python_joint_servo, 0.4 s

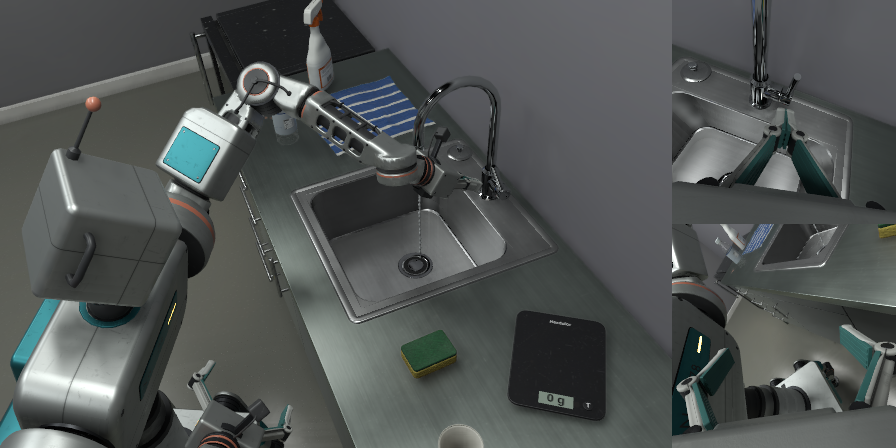R joints 68 44 -25 144 -97 85 6, 358 -62 1036, -5 87 -48, 84 -22 -49, 144. L joints -24 138 36 97 -132 75 71, 762 490 1029, 62 48 -62, 61 -79 0, 0. Torso joints 166. Camera 684 -621 1994, -16 70 -69, 99 12 -11
right.servo_j([1.184, 0.775, -0.428, 2.513, -1.697, 1.475, 0.105])
right.gripper.move(0.144)
left.servo_j([-0.423, 2.411, 0.620, 1.695, -2.310, 1.315, 1.241])
left.gripper.move(0.000)
torso.move(0.166)

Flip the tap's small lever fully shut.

right.servo_j([1.183, 0.775, -0.427, 2.512, -1.696, 1.475, 0.104])
left.servo_j([-0.435, 2.413, 0.635, 1.681, -2.323, 1.340, 1.239])
